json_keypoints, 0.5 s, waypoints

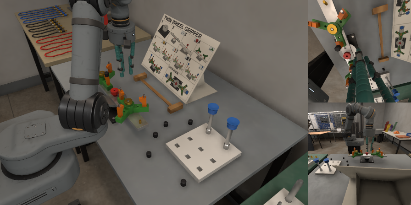R 475 248 1016, 0 1 -100, 89 45 0, 32. Base. Camera 108 -520 1523, 43 65 -63, 83 -56 0
{"arm": {"points": [475.2, 247.0, 1135.9, 451.9, 236.2, 1015.9, 497.9, 259.5, 1015.9]}, "base": [0.0, 0.0, 0.000]}

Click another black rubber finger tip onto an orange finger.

{"arm": {"points": [536.1, 135.3, 1079.4, 512.6, 126.6, 959.3, 561.0, 144.5, 959.6]}, "base": [0.0, 0.5, 0.000]}
